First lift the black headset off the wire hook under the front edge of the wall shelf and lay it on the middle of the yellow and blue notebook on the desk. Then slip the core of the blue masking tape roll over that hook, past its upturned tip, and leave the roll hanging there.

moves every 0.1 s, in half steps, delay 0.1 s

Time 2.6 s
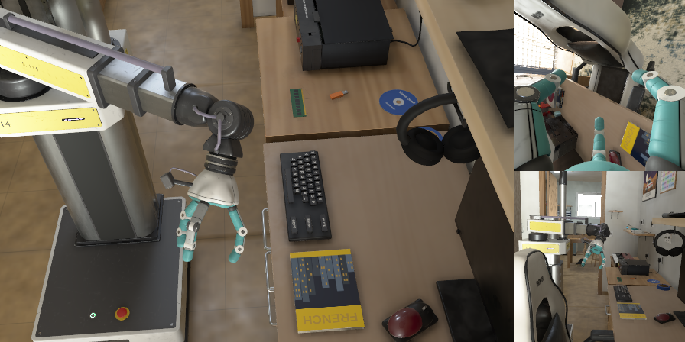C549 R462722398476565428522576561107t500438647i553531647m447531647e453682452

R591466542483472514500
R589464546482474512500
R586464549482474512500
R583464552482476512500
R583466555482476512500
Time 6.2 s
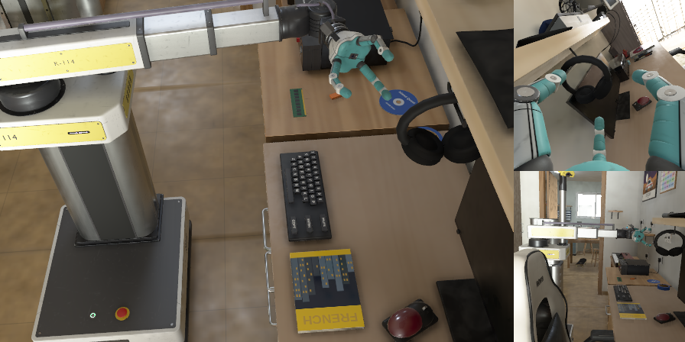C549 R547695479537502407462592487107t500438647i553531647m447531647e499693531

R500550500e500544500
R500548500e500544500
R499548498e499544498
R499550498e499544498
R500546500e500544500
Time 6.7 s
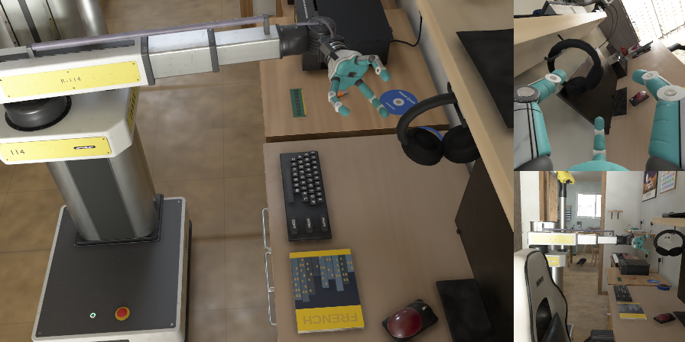C549 R547708479537502407462592487107t500438647i553531647m447531647e499705531

R500534500e500542500
R498518501e500524500
hold
hold
hold
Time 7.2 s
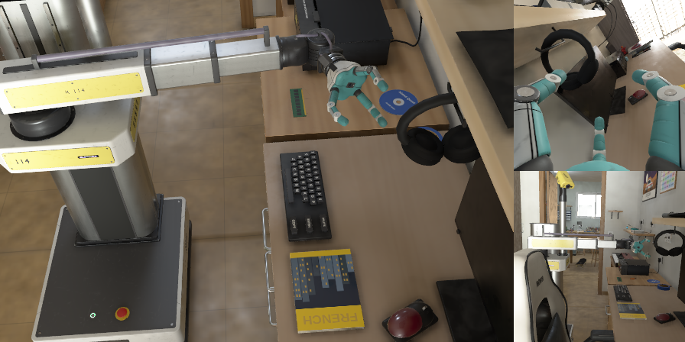C549 R547714479537500407463592485107t500438647i553531647m447531647e499714531

hold
R514500488t500504500i499500500m501500500
R531498474t500507500i496498500m504498500
R546498464i493496500m507496500
R553498457t500507500i491495500m509495500
R556498448500498500500t500500499i497498500m503498500
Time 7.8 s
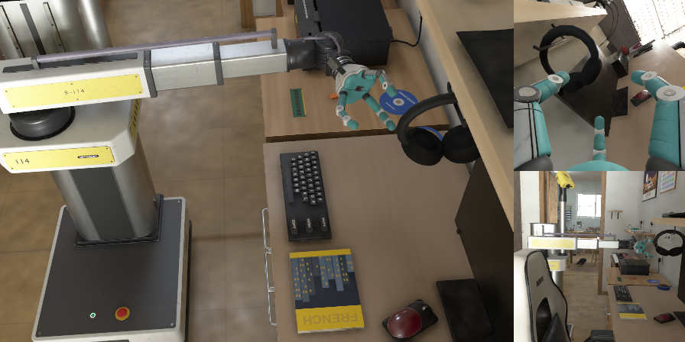C549 R553713474537500407463592485099t500444647i550529647m450529647e505714528

R552498441t500513499i482490498m518490498
R539498440t500497500i499499500m501499500
R529500439t500499500i500499500m500499500
R520500441t500498500
R511500442
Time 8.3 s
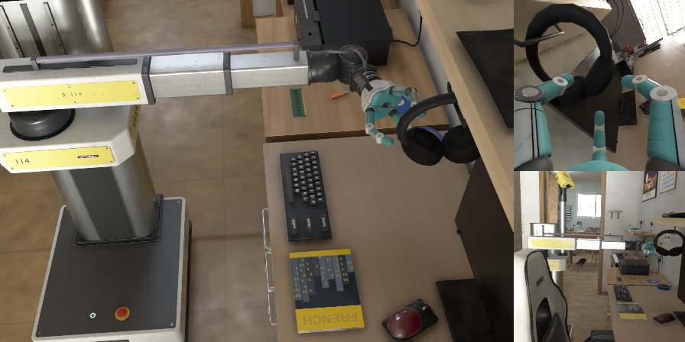C549 R565713459537500407463592485082t500447647i541524647m459524647e517714514

R508500454i501501500
R504500463m500501500
R504500481
hold
hold
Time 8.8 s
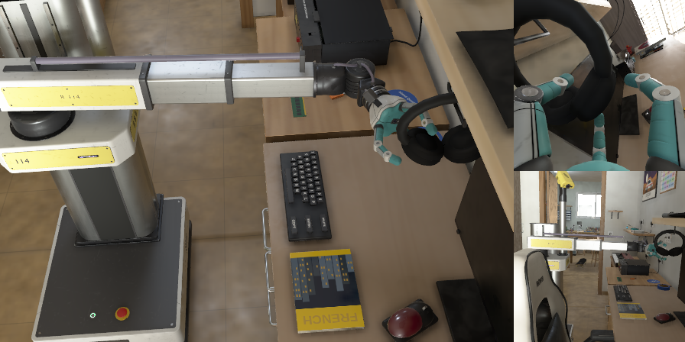C549 R568714448538500407463592485084t500449647i543525647m457525647e519714504

hold
Rt500504500i497498500m503498500
Rt500507500i494497500m506496500
Rt500510500i491495500m509495500
Rt500511500i490494500m510494500
Rt500511500i490494500m510494500
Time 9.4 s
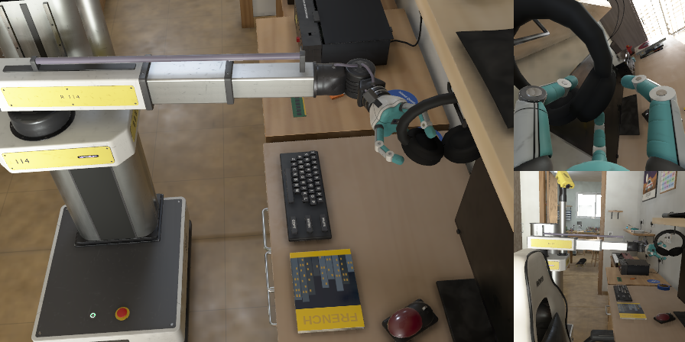C549 R567714448538500407463592485069t500457647i537522647m463521647e519714504

Rt500511500i490494500m510494500
Rt500512500i489494500m511494500
Rt500499500i489494500m511494500
Rt500505498i495497498m505497498
Rt500514495i487492493m513491493
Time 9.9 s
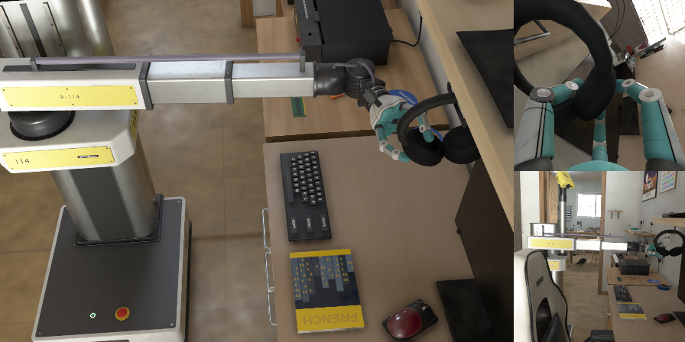C549 R568714448538500407463592485047t500465648i525515648m475516648e519714504

Rt500523491i480488488m519486488
Rt500523491i479487488m520485488
Ri482486490m517485490
Rt500521492m516484490
hold
Ri483485491m515483491
hold
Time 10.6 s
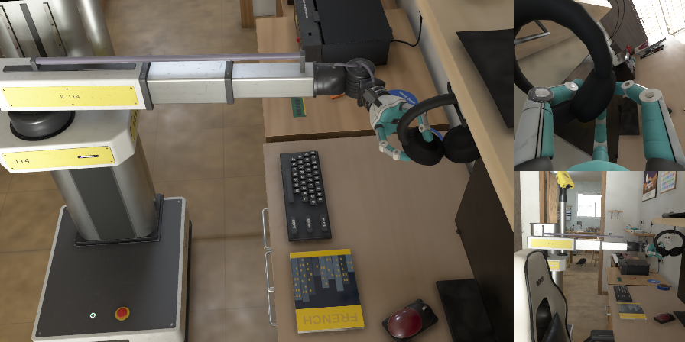C549 R568713448538500407463592485042t500467646i522515645m478516645e519714504

R499496498497500499500
R499484496493500500500i484484491m515482491
R498478501490500499500
R498478511489500498500
R497482528492500498500m514482491
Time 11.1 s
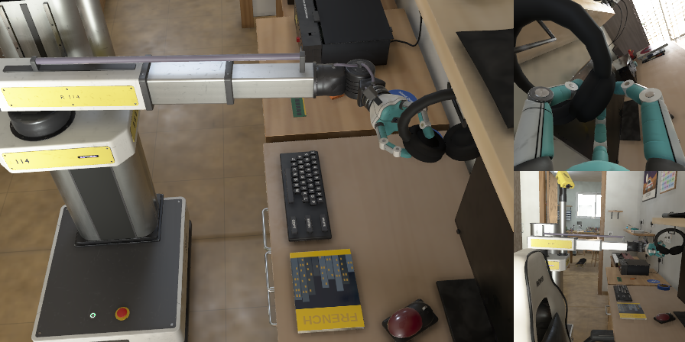C549 R567711448538495407463591480042t500466646i523514645m478515645e519714504

R498490547
R498496562
R497498567i485484491m513481491
R490504564506504494500
R484512559511508488500
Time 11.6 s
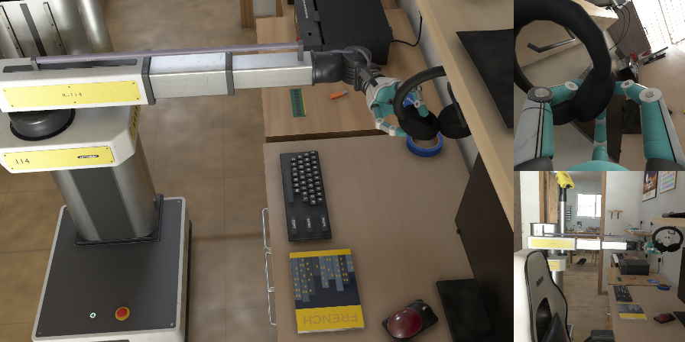C549 R567709462537492408463590478042t500466646i523514645m478515645e518714515

R478522553518512483500m512481491
R472530545523514480500
R472536533526514478500
R474540515527514479500i486485492m511481492
R478546493529514478500
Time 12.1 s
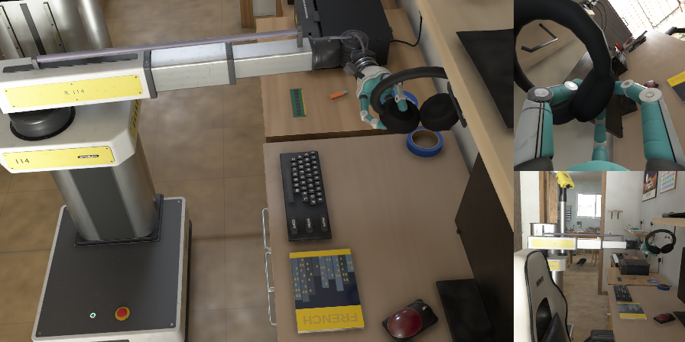C549 R560717474526505404478597499042t500466646i523514645m478514645e518714529

R481550472532512479500
R483550453532510479500
R484550448530508480500i487484492m510481492
R484548448530510480500
R482546452530512480500
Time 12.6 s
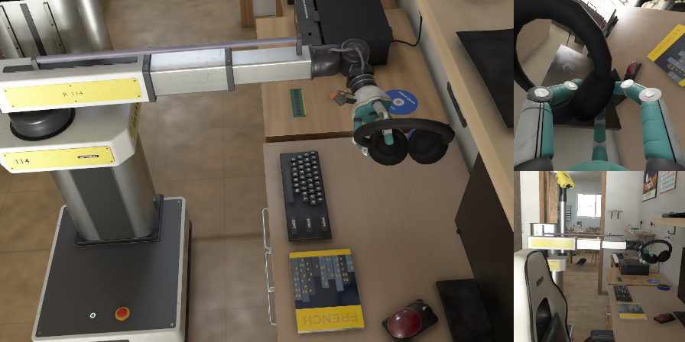C549 R555731464520528406497596528042t500465646i523514645m478514645e518714521

R483546453529512478500
R484544458529512478500i489484493
R483542461527514479500
R483540463527514479500
R482538466527514479500
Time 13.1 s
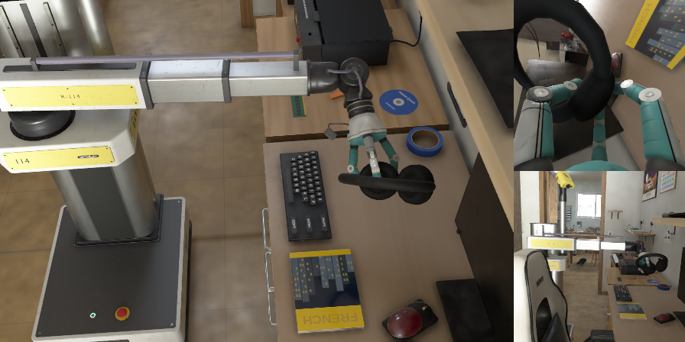C549 R551744453516549414520583552042t500465647i523513645m477513645e515714506

R480536467527516479500
R483536471527518479500t500523491i490483493m510483493
R484534472525518481500
R485530474525518481500
R483528475525518481500
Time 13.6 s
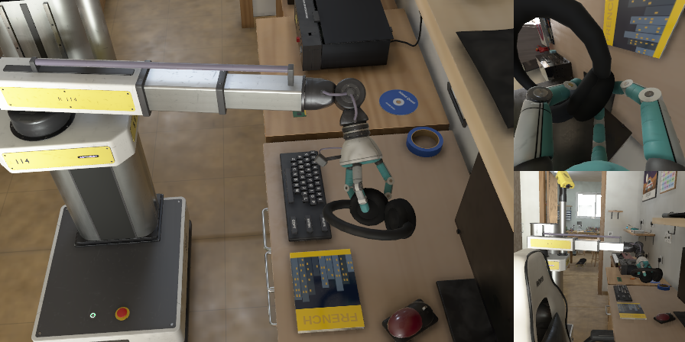C549 R546755445515567427544562565042t500464647i523513645m477513645e512714493

R484526477525518481500
R484526480523520480500
R485524481523520480500
R485522481524520482500
R486518483524520482500
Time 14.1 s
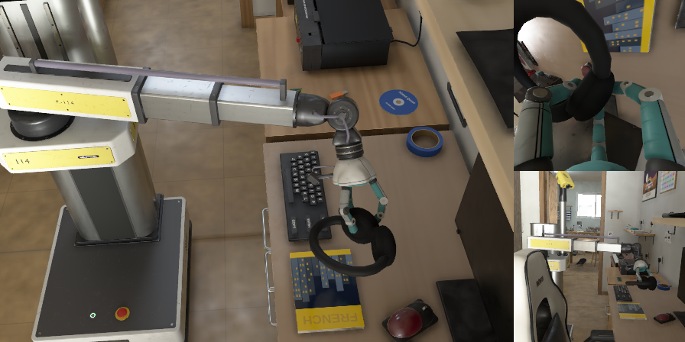C549 R542763439517579441565536567042t500464647i522512645m477512645e507714480

R489518483524522482500
R487518485524522482500
R487514485524522482500
R488512486522522483500t500525491i491484494m510484493
R489510488522520486500
